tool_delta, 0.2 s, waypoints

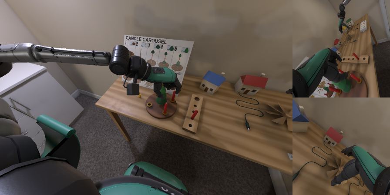R 588 340 237, 1 100 0, 38 0 92, 96, tips 15 -12 123, 21 106 124, 4 107 125, -13 107 122, -28 104 102. L 76 292 262, 28 96 5, -95 28 -14, 28, tips 15 -17 124, 15 -77 126, 6 -43 74, -10 -40 66, -21 -39 59. Base. Head 23 42. Camera 474, -4 76 65, 100 6 0

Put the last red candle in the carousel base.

R500501501500500500500t500500500i500500500m500500500r500500500 L509468489493495479501t500500500i500500500m500500500r500500499l500500499 B500500500
